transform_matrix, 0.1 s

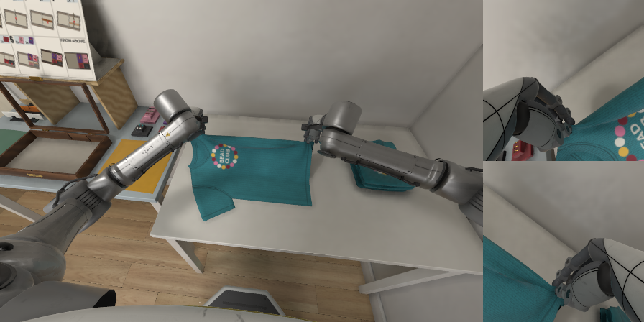R 683 -194 134, 4 0 -100, 100 1 4, 0, tips 19 52 131, 27 61 136, 6 58 135, -11 53 132. L 686 233 134, 4 0 -100, -100 -1 -4, 0, tips 19 -52 131, 28 -62 136, 8 -60 136, -11 -53 131. Base. Head 6 50. Camera 132 8 660, 63 7 -77, 10 -99 0
right matrix: -0.008 0.999 0.037 0.683 1.000 0.007 0.003 -0.194 0.003 0.037 -0.999 0.134; gripper: 0.000; thumb: 0.019 0.052 0.131; index: 0.027 0.061 0.136; middle: 0.006 0.058 0.135; ring: -0.011 0.053 0.132
left matrix: 0.009 -0.999 0.037 0.686 -1.000 -0.009 0.001 0.233 -0.001 -0.037 -0.999 0.134; gripper: 0.000; thumb: 0.019 -0.052 0.131; index: 0.028 -0.062 0.136; middle: 0.008 -0.060 0.136; ring: -0.011 -0.053 0.131
base: 0.000 0.000 0.000
head: 0.104 0.881

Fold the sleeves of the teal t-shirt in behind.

right matrix: -0.008 0.999 0.031 0.665 1.000 0.008 0.002 -0.194 0.002 0.031 -1.000 0.152; thumb: 0.023 0.083 0.112; index: 0.020 0.036 0.124; middle: 0.006 0.047 0.129
left matrix: 0.008 -0.999 0.032 0.668 -1.000 -0.008 0.002 0.233 -0.001 -0.032 -1.000 0.153; thumb: 0.023 -0.082 0.112; index: 0.020 -0.037 0.123; middle: 0.006 -0.045 0.128; ring: -0.011 -0.054 0.131
